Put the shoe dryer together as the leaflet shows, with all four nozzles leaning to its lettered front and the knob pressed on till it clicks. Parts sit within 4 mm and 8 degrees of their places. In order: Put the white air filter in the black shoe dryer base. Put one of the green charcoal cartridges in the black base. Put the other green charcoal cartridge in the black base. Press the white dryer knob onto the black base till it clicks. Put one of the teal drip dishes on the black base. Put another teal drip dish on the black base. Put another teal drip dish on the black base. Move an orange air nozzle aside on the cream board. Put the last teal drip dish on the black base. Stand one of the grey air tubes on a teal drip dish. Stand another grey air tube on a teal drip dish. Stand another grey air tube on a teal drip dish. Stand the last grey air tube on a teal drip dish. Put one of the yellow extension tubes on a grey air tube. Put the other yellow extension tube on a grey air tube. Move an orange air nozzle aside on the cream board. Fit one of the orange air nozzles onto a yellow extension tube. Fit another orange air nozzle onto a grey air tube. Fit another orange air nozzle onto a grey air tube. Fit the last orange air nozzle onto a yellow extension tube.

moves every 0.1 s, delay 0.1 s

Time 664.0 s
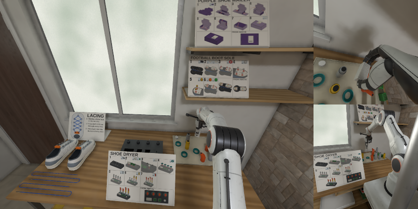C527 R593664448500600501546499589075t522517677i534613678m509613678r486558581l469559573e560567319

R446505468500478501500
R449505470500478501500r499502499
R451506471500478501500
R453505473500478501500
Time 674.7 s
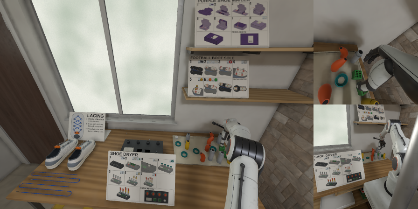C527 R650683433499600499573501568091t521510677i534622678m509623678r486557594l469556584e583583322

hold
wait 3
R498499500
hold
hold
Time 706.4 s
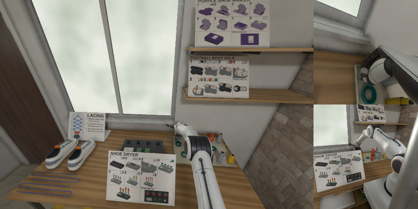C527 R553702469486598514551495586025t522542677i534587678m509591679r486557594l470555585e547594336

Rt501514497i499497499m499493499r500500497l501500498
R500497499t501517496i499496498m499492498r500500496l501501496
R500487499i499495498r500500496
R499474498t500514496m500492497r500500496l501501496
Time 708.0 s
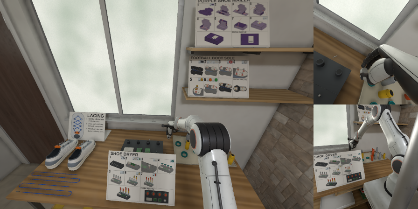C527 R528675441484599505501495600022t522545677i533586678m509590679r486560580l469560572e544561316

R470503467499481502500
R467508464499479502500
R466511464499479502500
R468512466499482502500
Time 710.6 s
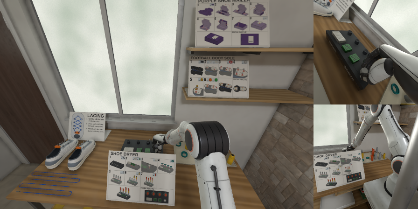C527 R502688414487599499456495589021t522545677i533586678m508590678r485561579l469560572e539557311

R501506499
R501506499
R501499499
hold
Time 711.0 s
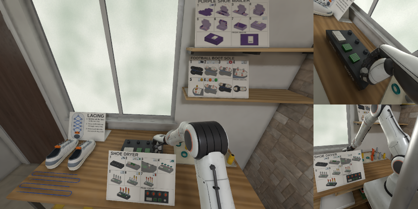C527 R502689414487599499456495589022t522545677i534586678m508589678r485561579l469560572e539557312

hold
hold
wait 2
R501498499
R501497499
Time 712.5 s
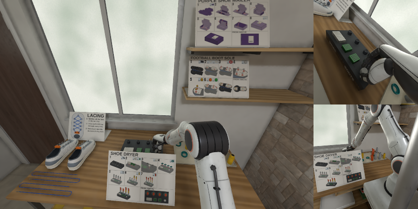C527 R502688414487599499456495589024t522543678i534587678m508591679r485561579l469560572e539557311

Rt500499500i500502500
R501498499500499500500t500498500i500503500m500503500
R504490501t500492499i500508500m500508499r500498505l501497503
R510481505500501500500t500488499i500513500m500512499l500498503
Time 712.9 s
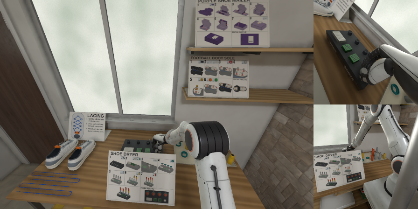C527 R503687414487599499455495589032t522540677i534592678m508595678r485560580l469559573e539556310

R521475512500501499500t500485500i500516500m500515500r500498510l500499506
R531475519500501498500t500487500i500514500m500512500l501499504
R540475526500502497500i500508500m500506500r500500505l502497505
R546477530500502496500r500500503l501498505
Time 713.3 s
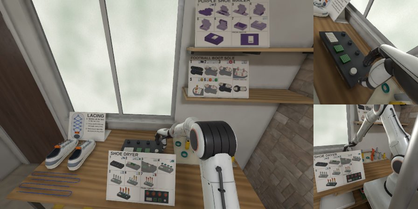C527 R513678421489599499456496590064t522524677i534609678m508610678r486558590l469557579e542555309

R550483532500502496500r500500503l501499505
R551492533500502496500l501500503
R551503534500503495500r500499502
R548511532500503495500
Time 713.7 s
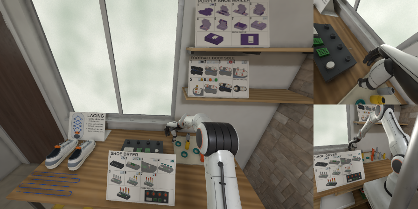C527 R537673437496600498459500591067t522522677i534610678m508611678r486558593l470555584e550563317

R542515528
R534515522502501498500
R524515515502501498500
R513513508
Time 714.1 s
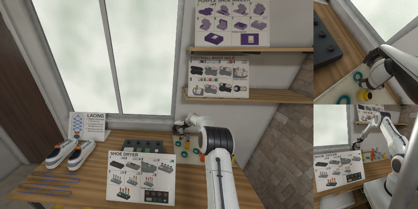C527 R551679447499600498461501592067t522522677i534610678m508611678r486557594l470555584e555572324

R504507503
R500501500
hold
hold
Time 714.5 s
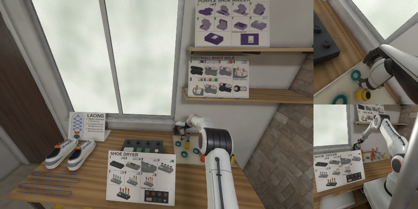C527 R554682448500600499461501592067t522522677i534610678m508611678r486557594l470555584e557576327

hold
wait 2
R501508500
R501517500
R501527499
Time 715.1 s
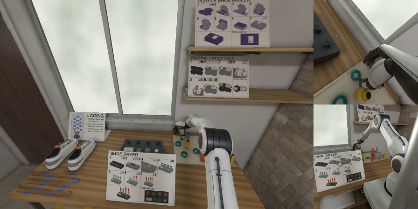C527 R554684449500600499461501592067t522522677i534610678m508611678r486557594l470555584e557578328

R500530499
R500531499
R500529499
R500522499
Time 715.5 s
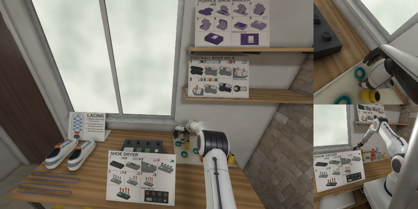C527 R554698448500600499461501592067t522522677i534610678m508611678r486557594l470555584e557584331

R500515499
R500506499
hold
hold
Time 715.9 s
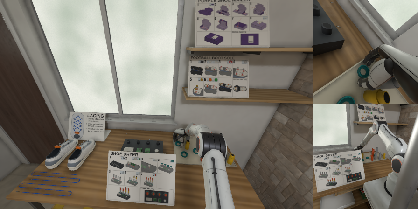C527 R553703448500600499461501592067t522522677i534610678m508611678r486557594l470555584e558586332

Rt500503500i500497500m501497500
Rt500505500i500495500m500495500
Rm500495500
Rt499505500i500495500m500495500
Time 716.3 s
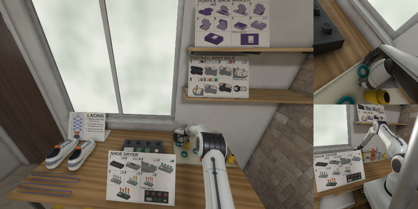C527 R554703448500600499461500592061t522524677i534607678m509607678r486557594l470555584e558586332

Rt500505500i500494500m500495500
Ri500494500m500495500
Rt500505500i500494500m500495500
Rt500506500i500494500m500495500
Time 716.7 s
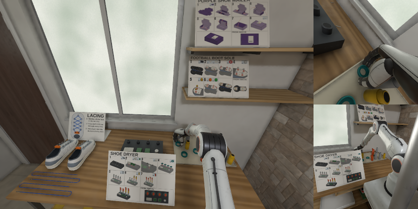C527 R554703448500600499461501592052t522527677i534601678m509601678r486557594l470555584e558586332

Rt500501500i500494500m500500499
Rt500503499i500498499m500499499
Rt500508498i499497499m500496499r500500499l500501499
Rt500514498i499495499m500494499r500500496l500501497
R500498499t501516498i499493499m500493499r500500496l501500496
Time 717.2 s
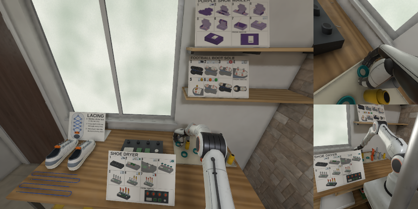C527 R553703448500600499461501592049t521528677i534598678m509599678r486557593l470556584e558586332

R499488500r500500496l501501496
R495476500m500493498r500500496l501501496
R483469502i499493498r500501496l501501497
R469470503r500501496l500501497
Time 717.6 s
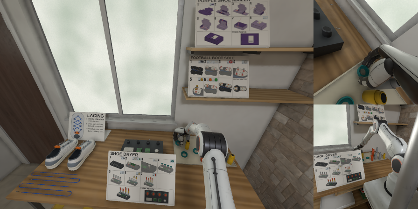C527 R552697449500600500461500592048t521529677i534598678m509600678r486557588l470557578e556582330

R454473505r500501496l500501497
R444475507500501500500
R439477507r500501496l500501497
R439478506
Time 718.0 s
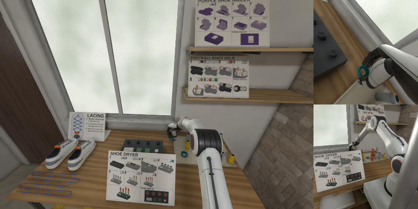C527 R531686451500600499462500593048t521529677i534598678m509599678r486558583l470558575e545578329

R437480504500501500500
R436482502r499502498l500501499
R437486499
R438488497501501500500
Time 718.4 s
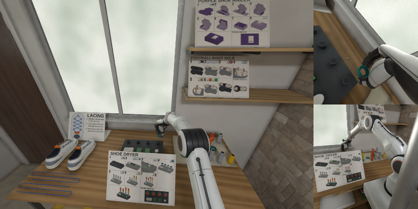C527 R507679453500600499464501593048t521529677i534598678m509599678r486559580l469559573e536578328

R435490494
R437493491
R436497487
R438500484500501501500
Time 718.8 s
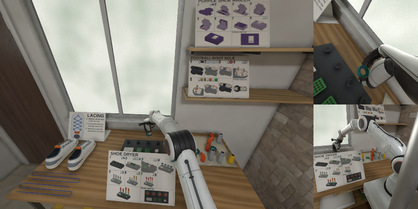C527 R476675450500600499465501594048t521529677i534598678m509599678r485560580l469560572e521581326

R438503482
R441504482501501500500
R447504483
R457505485
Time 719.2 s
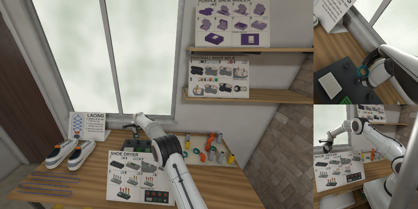C527 R453677444500600499466501594048t521529677i534598678m509599678r485560580l469560572e511584325

R471507490
R484509494
R494505497
hold
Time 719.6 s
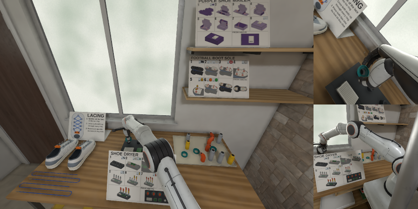C527 R439680440501600500466501594048t521529677i534598678m509599678r485560580l469560572e505589324

hold
hold
hold
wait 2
R502498499
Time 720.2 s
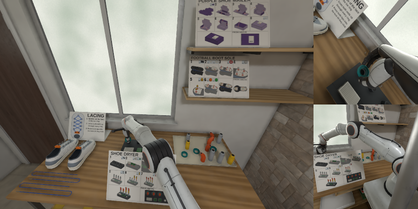C527 R438681439500600500466500594048t521529677i534598678m509599678r485560580l469560572e505589323

hold
hold
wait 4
R501500500500501499500
R500501501501501498500
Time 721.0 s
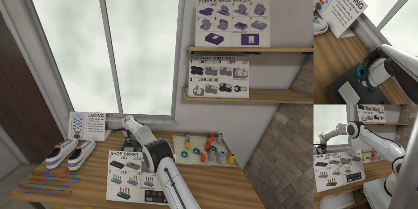C527 R439680440500600500466500594048t521529677i534598678m509599678r485560580l469560572e504589324

R499503500501500498500
R500504500501500498500
R501504500
R501504499
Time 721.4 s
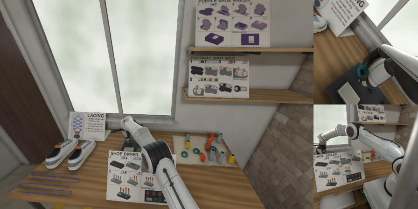C527 R438682440504600501467501594048t521529677i534598678m509599678r485560580l469560572e503591324

R501504499
R501504499
R501504499
R501504499
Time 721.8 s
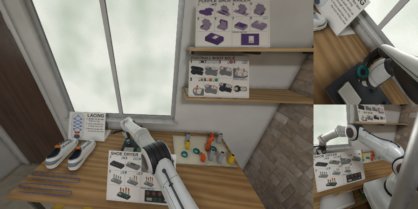C527 R438685440504600501467500594048t521529677i534598678m509599678r485560580l469560572e503592324

R501504499
R501504499t502514498m500493498r500501499
R501504499
R501504499
